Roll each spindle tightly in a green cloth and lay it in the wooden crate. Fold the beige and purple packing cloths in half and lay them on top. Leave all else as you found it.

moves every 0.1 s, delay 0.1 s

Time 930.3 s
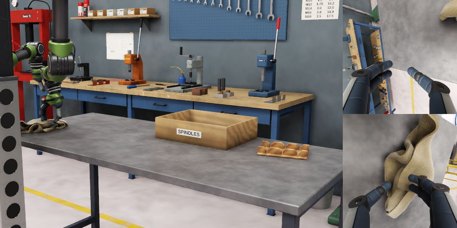C510 R350599775466593515415462538036t500473645i512526647m488526647e387524696 L344566830552574542442567453031t500525645i512476647m488476646e297523734

hold
R500501499499500497500
R500502500498500495500
hold
R500501500499500497500
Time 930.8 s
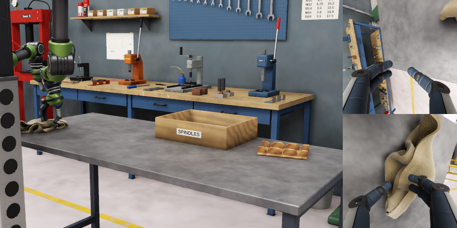C510 R350600775467593515415464538036t500473645i512526647m488526647e387524697 L344566830552574542442567453031t500525645i512476647m488476646e297523734

hold
hold
R500499499
hold
hold
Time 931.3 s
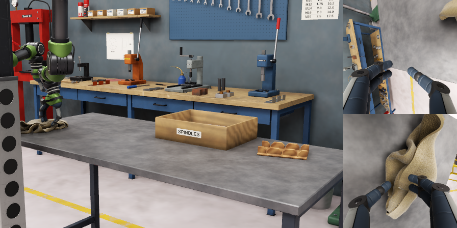C510 R350600776470595513414467539036t500473645i512526647m488526647e386524698 L344566830552574542442567453031t500525645i512476647m488476646e297523734

R501499498501500502500t500508500i500491500m500491500
R503500498503500505500t500503499i500498499m500497499
R505500497503501507500t500509497i500493498m500492498
R506500496504501508500t500505500i500495500m500494500
R506500496504500509500t500503501i500497501m500496501
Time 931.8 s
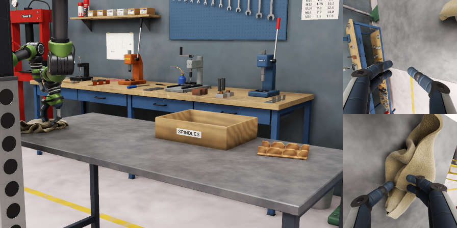C510 R350600775467593515415463538026t500478644i512521646m488521646e387524696 L344566830552574542442567453031t500525645i512476647m488476646e297523734

R506501496505500510500t500501502i500497501m500497501
R505501496505500511500t500501500i500499500m500498499
R505501496505500511500t500510496i500492497m500491497
R504500497504500509500t500518493i500486495m500485495
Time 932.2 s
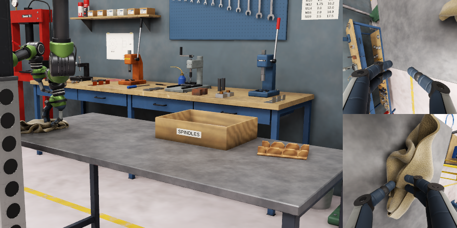C510 R352600775457588519420453536018t500482645i512517647m488517647e390524691 L344566830552574542442567453031t500525645i512476647m488476646e297523734

R503500498503500506500t500519491i500484494m500484494
Rt500513494
Rt500505498i500496499m500494498
Rt500500501i500501502m500497500
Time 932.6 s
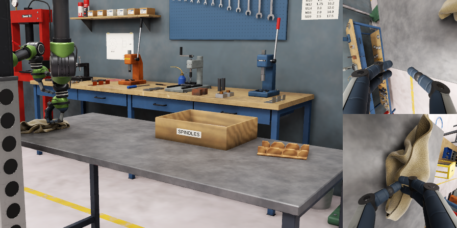C510 R353600774450583522424445535000t500495640i512505642m488508644e392525687 L344566830552574542442567453031t500525645i512476647m488476646e297523734

Rt500498503i500504503m500499501
Rt500496503m500500501
Ri500503502
hold
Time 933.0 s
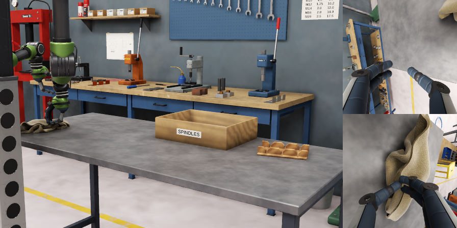C510 R353600774450583523424445534000t500492643i512507645m488508645e392525687 L344566830552574542442567453031t500525645i512476647m488476646e297523734

Rt500498501i500502501m500500501
Ri500502501m500501501
Rt500498502
R499499499501500501500t500498501
R499497498503500505500t500496501i500503501m500503501
R499496498504500509500t500492500i500508500m500508500
R499497498505500512500t500490500i500510500m500511500
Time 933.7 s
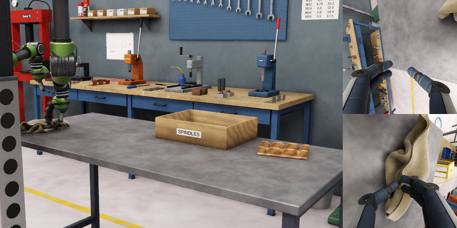C510 R353600774448582523425443534004t500488645i512510646m488509646e392525686 L344566830552574542442567453031t500525645i512476647m488476646e297523734

R498498498505500511500i500509500m500510500
R496499500504500508500
R493499501
R493499502500500499500
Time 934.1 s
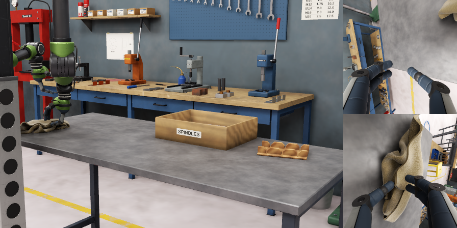C510 R352599774439574527432433531024t500479645i512520646m488520647e393525683 L344566830552574542442567453031t500525645i512476647m488476646e297523734

R493498502498500495500
R494499501495500489500
R495500501493500485500
R495501501492500482500
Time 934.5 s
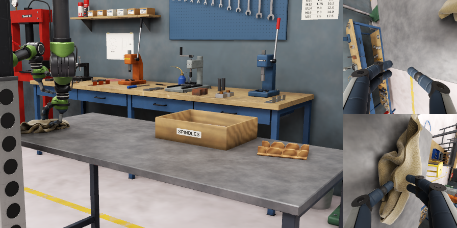C510 R350599775442577526430436532025t500478645i512521646m488521647e392525685 L344566830552574542442567453031t500525645i512476647m488476646e297523734

R496501501491500481500
R496501501492500481500
R496501502492500482500
R497502501494500487500
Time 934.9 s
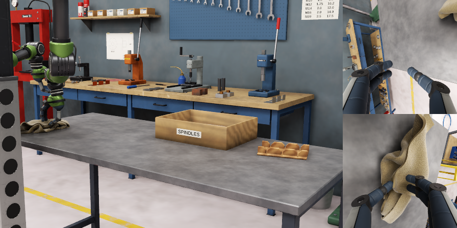C510 R349600775459589518419455537025t500478645i512521646m488521647e389524693 L344566830552574542442567453031t500525645i512476647m488476646e297523734

R498501500496500492500
R499501499498500496500
hold
hold
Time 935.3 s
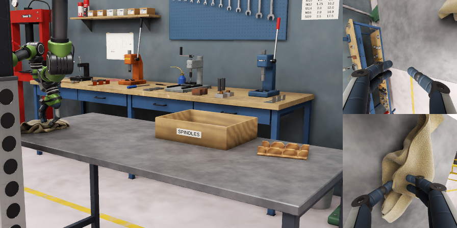C510 R348601776470594513414467539025t500478645i512521646m488521647e386523699 L344566830552574542442567453031t500525645i512476647m488476646e297523734

hold
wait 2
R500501498499500498500
R500502499499500497500
R500502499499500497500
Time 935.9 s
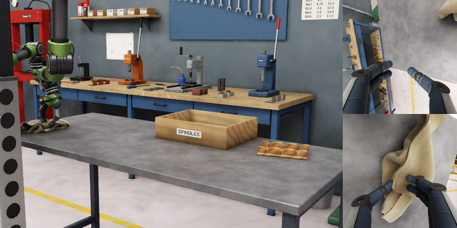C510 R348601776471595513414468539025t500478645i512521646m488521647e385523699 L344566830552574542442567453031t500525645i512476647m488476646e297523734

hold
hold
hold
R499500499501500501500t500504500i500495500m500495500
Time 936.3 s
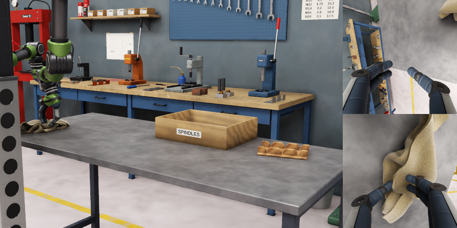C510 R348601776473596512413471539025t500478645i512521646m488521647e385523700 L344566830552574542442567453031t500525645i512476647m488476646e297523734

R499501499501500502500
R500501499502500504500m500495500
R501501499503500506500t500504500i500495500m500495500
R501501498503500508500t500504500i500495500m500495500
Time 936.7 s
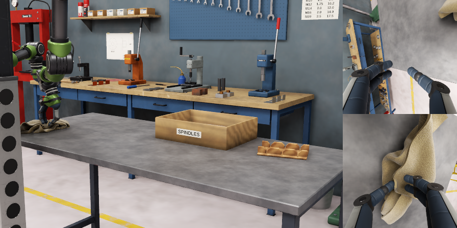C510 R348602776471595513414468539017t500482645i512517647m488517647e385523700 L344566830552574542442567453031t500525645i512476647m488476646e297523734

R501502498504500509500t500504500i500495500m500495500
R501502498504500509500t500504500i500495500m500495500
R501502499505500509500t500504500i500495500m500494500
R501501499504500507500t500504501i500495500m500494500
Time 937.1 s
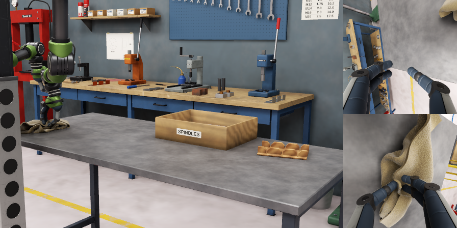C510 R348602776462591517417458538007t500487645i512511647m488511647e387524696 L344566830552574542442567453031t500525645i512476647m488476646e297523734

Rt500504501i500495500m500494500
Rt500504501i500495500m500494500
Rt500506500i500494500m500493499
Rt500507499i500493499m500492498
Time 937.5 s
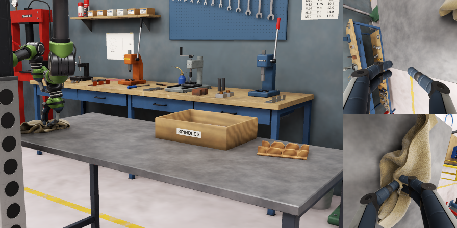C510 R348602776457588519419453536000t500490647i512507648m488508649e389524694 L344566830552574542442567453031t500525645i512476647m488476646e297523734

Rt500507497i500494498m500493497
Rt500517492i500487494m500485493
Rt500525486i500480490m500478489
Rt500527485i500479489m500476488
Rt500526485
Ri500480489
hold
R500497499500501501500
R501492500
R502485501501503503500
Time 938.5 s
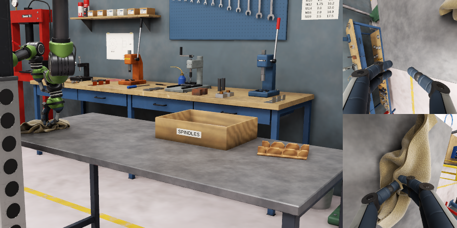C510 R348602776457588520420453537000t500492646i512505647m488507648e389524693 L344566830552574542442567453031t500525645i512476647m488476646e297523734

R503478502502504504500
R504472502503505505500
R505466502503506506500
R507463502504507506500
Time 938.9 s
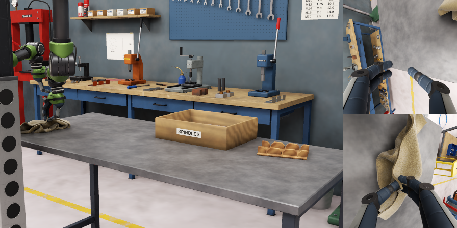C510 R349595777454586523423449539000t500492646i512505647m488506648e390524691 L344566830552574542442567453031t500525645i512476647m488476646e297523734

R508461503504507506500
R509463505505508506500
R512465509505510506500
R514467513505512506500
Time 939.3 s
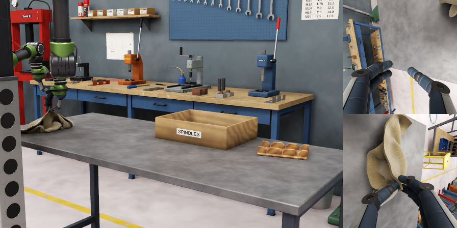C510 R352583779451581531431442543000t500492646i512505647m488506648e392525687 L344566830552574542442567453031t500525645i512476647m488476646e297523734

R516469515505514505500
R517470517506515504500
R518471517506515504500
R519471516506515504500
